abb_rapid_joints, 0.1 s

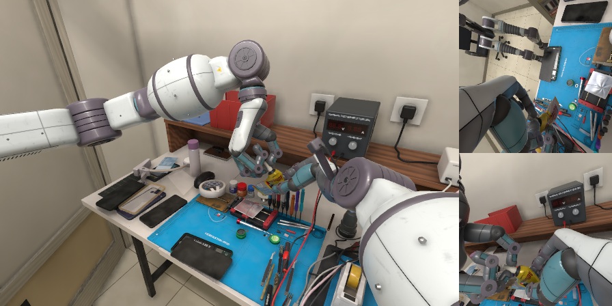R joints 115 80 -88 110 110 -27 35, 727 -308 211, 4 77 -64, 100 -4 1, 12, tips 22 33 153, 30 68 155, 6 63 154. L joints 113 0 -64 73 -83 101 38, 713 -277 246, 21 -60 -77, 83 -31 47, 0, tips 25 -44 133, 28 -70 135, 9 -56 79. Torso joints 345. Camera 241 -473 560, 74 49 -47, 54 -84 -2
T_ROB_R: MoveAbsJ [114.6,80.0,-88.4,110.1,110.3,-27.2,34.9], vmax, fine, tool0;
T_ROB_R: g_MoveTo 12.1;
T_ROB_R: Set_thumb [22.0,32.7,153.1];
T_ROB_R: Set_index [29.8,67.6,154.7];
T_ROB_R: Set_middle [6.0,62.7,154.2];
T_ROB_L: MoveAbsJ [113.3,-0.3,-64.4,72.9,-82.7,100.6,37.7], vmax, fine, tool0;
T_ROB_L: g_MoveTo 0.0;
T_ROB_L: Set_thumb [24.6,-44.5,132.8];
T_ROB_L: Set_index [27.6,-70.3,135.4];
T_ROB_L: Set_middle [8.9,-55.8,78.9];
Set_torso [345.5];

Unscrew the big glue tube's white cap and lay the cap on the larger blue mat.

T_ROB_R: g_MoveTo 0.2;
T_ROB_R: Set_thumb [22.5,37.7,152.2];
T_ROB_R: Set_index [29.5,64.1,153.5];
T_ROB_R: Set_middle [6.1,61.6,153.2];
T_ROB_L: MoveAbsJ [109.1,1.0,-59.6,71.9,-77.3,95.2,53.5], vmax, fine, tool0;
T_ROB_L: Set_thumb [25.5,-51.9,129.4];
T_ROB_L: Set_index [29.3,-62.5,131.3];
T_ROB_L: Set_middle [8.9,-55.9,79.0];
